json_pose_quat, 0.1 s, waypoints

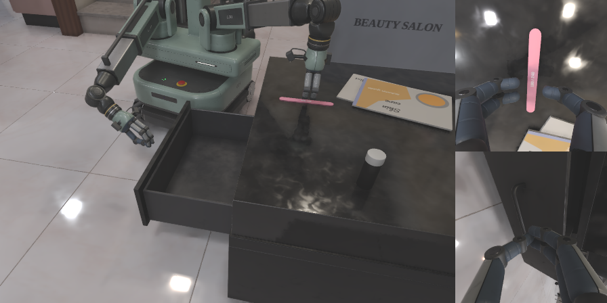R 601 156 234, -3 81 -59, -3 59 81, 0, tips 0 -4 144, 12 4 146, -12 4 146. L 406 655 467, -1 0 -100, -97 -25 1, 32, tips 0 25 130, 12 -24 131, -12 -24 131. Camera 1281 804 944, -69 -33 -64, -44 90 1
{"right": {"position": [0.601, 0.156, 0.234], "rotation": [0.008, 0.018, -0.892, -0.452], "gripper": 0.000, "thumb": [0.000, -0.004, 0.144], "index": [0.012, 0.004, 0.146], "middle": [-0.012, 0.004, 0.146]}, "left": {"position": [0.406, 0.655, 0.467], "rotation": [0.003, 0.790, -0.613, -0.001], "gripper": 0.032, "thumb": [0.000, 0.025, 0.130], "index": [0.012, -0.024, 0.131], "middle": [-0.012, -0.024, 0.131]}}

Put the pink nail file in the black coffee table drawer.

{"right": {"position": [0.601, 0.157, 0.234], "rotation": [0.007, 0.018, -0.895, -0.447]}, "left": {"position": [0.406, 0.655, 0.438], "rotation": [-0.001, 0.793, -0.610, 0.002], "gripper": 0.033, "thumb": [0.000, 0.025, 0.129], "index": [0.012, -0.025, 0.130], "middle": [-0.012, -0.025, 0.130]}}
